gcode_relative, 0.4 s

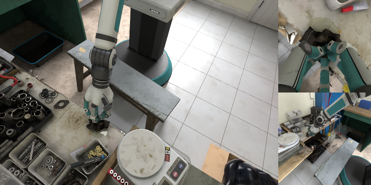R 758 216 658, 47 14 -87, 2 -99 -15, 3, tips 0 -7 142, 10 -5 144, 7 8 144, -6 9 144, -9 -5 144. Camera 924 451 1259, -51 -22 -83, -52 85 9

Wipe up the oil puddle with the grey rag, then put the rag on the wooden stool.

G91 G1 X21.3 Y-15.4 Z-0.4 A0.0 B0.1 C-1.7 S22.2
